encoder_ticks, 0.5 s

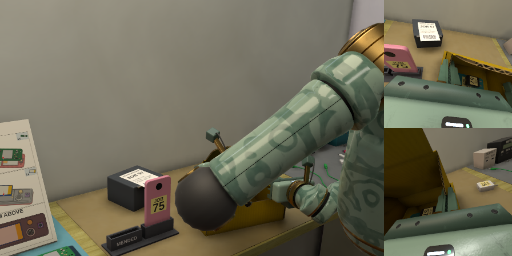R joints 19 8 -79 88 -22 -123 143, 393 -67 100, 91 -40 -12, -41 -91 -4, 3. L joints 37 46 -74 118 6 -62 90, 467 127 138, 81 -29 -51, -32 -95 3, 3. Torso joints 456. Base. Camera -198 879 577, 66 -69 -30, -72 -69 4
2260,2138,1151,3046,1800,645,3673,3,2468,2569,1202,3392,2115,1348,3077,3,456,0,0,2048

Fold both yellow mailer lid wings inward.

2261,2135,1145,3036,1793,644,3671,0,2464,2571,1197,3391,2103,1356,3074,0,456,0,0,2048
